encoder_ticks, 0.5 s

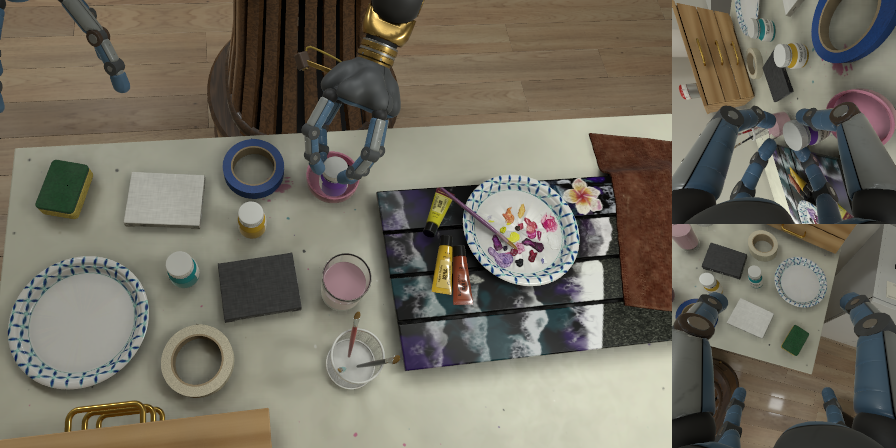R joints 52 -6 -11 141 23 -108 87, 479 -440 245, 56 2 -83, -36 -90 -26, 195, tips 0 -110 179, 109 0 179, 0 109 179, -109 0 179. L joints -17 -11 -9 118 1 -54 42, 600 -39 128, 71 -38 -60, -71 -42 -57, 47, tips 0 37 179, 29 0 176, 0 -30 176, -37 -3 179. Torso joints 447. Camera 1009 -162 922, -36 13 -92, 12 99 10
2645,1981,1917,3655,2304,817,3038,195,0,-110,179,109,0,179,0,109,179,-109,0,179,1852,1921,1941,3390,2054,1439,2523,47,0,37,179,29,0,176,0,-30,176,-37,-3,179,447

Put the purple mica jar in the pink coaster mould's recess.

2644,1982,1917,3654,2303,817,3039,195,0,-110,179,109,0,179,0,109,179,-109,0,179,1851,1865,1942,3406,2057,1472,2512,32,0,31,176,29,0,176,0,-29,176,-29,3,176,447
